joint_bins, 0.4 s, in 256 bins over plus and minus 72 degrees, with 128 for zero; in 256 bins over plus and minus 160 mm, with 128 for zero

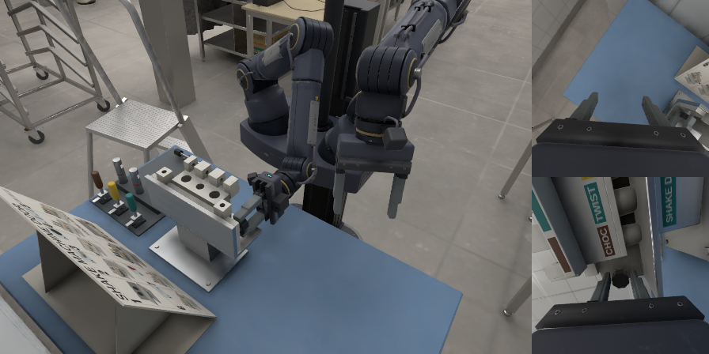R joints -70 73 -29 95 -116 59 -102, 558 143 129, 100 0 0, -1 14 -99, 35. L joints -12 10 -18 83 -26 68 28, 496 368 266, 29 17 -94, 50 -86 0, 80. Torso joints 499. Base. Camera 942 491 710, -60 -45 -66, -60 80 0

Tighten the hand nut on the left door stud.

119 134 115 128 135 118 54 45 128 128 128 128 128 128 128 185 128 128 128 128
